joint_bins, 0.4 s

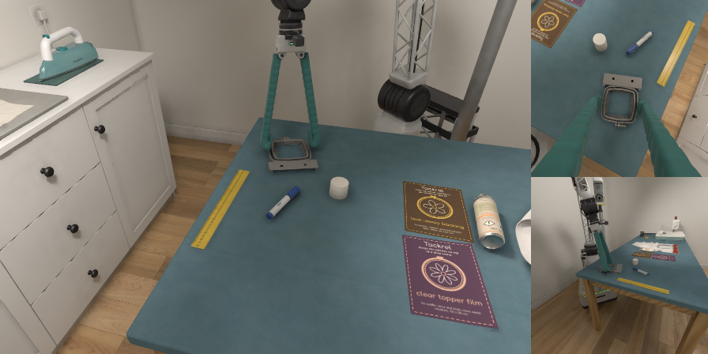R joints -2 6 120 14 49 -72, 655 91 38, 8 18 -98, 91 -41 0, 120. Torso joints 146. Camera 1196 889 613, -40 -70 -60, -87 50 -1

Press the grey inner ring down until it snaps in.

131 126 128 124 132 130 105 128
